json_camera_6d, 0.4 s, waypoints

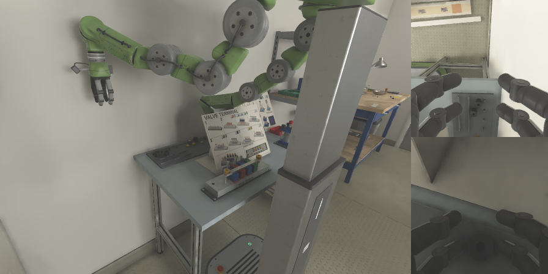R 103 22 1241, 42 90 10, -51 32 -80, 35, tips 19 -26 146, 18 26 147, -18 25 147, -18 -25 147. L -417 -151 825, -5 92 40, -64 -34 69, 38, tips 19 27 147, 18 -27 147, -18 -27 147, -18 27 146. Base. Camera 551, 4 -92 -40
{"right": {"position": [0.103, 0.022, 1.241], "rotation": [0.751, -0.280, -0.598, -0.513, 0.322, -0.796], "gripper": 0.035, "thumb": [0.019, -0.026, 0.146], "index": [0.018, 0.026, 0.147], "middle": [-0.018, 0.025, 0.147], "ring": [-0.018, -0.025, 0.147]}, "left": {"position": [-0.417, -0.151, 0.825], "rotation": [-0.769, 0.223, -0.598, -0.637, -0.335, 0.694], "gripper": 0.038, "thumb": [0.019, 0.027, 0.147], "index": [0.018, -0.027, 0.147], "middle": [-0.018, -0.027, 0.147], "ring": [-0.018, 0.027, 0.146]}, "base": [0.000, 0.000, 0.000]}

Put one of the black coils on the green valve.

{"right": {"position": [0.103, 0.022, 1.241], "rotation": [0.751, -0.280, -0.598, -0.513, 0.322, -0.796], "gripper": 0.024, "thumb": [0.019, -0.021, 0.146], "index": [0.018, 0.022, 0.147], "middle": [-0.018, 0.020, 0.147], "ring": [-0.018, -0.020, 0.147]}, "left": {"position": [-0.417, -0.150, 0.825], "rotation": [-0.769, 0.224, -0.598, -0.637, -0.335, 0.694], "gripper": 0.038, "thumb": [0.019, 0.027, 0.147], "index": [0.018, -0.027, 0.147], "middle": [-0.018, -0.027, 0.147], "ring": [-0.018, 0.027, 0.147]}, "base": [0.000, 0.000, 0.000]}
